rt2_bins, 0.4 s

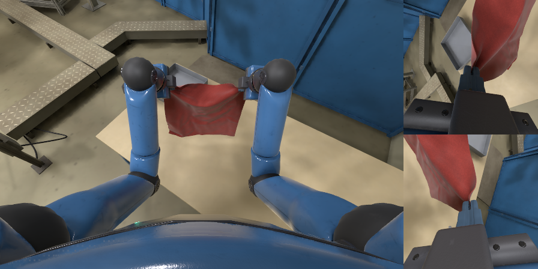R 560 -145 1206, 60 13 -79, 80 -5 60, 2. L 564 111 1209, 60 -14 -78, -80 -4 -61, 3. Base. Head 0 60. Camera 97 0 1685, 50 0 -87, 0 -100 0

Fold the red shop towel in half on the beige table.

0 139 118 126 126 130 136 245 129 125 126 130 130 136 244 128 128 128 128 128
